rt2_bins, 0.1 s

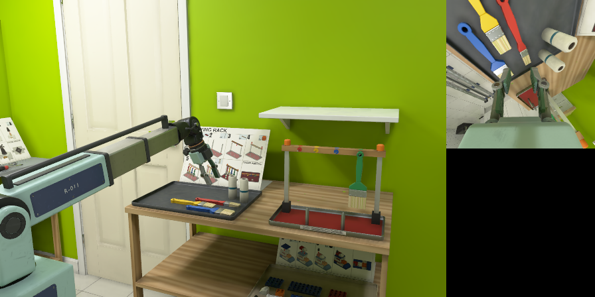R 862 -143 929, 28 -29 -91, 88 -31 37, 38. Base. Camera -462 -796 1337, 89 41 -19, 41 -91 -2

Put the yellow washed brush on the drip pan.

0 128 146 125 123 139 136 154 128 128 128
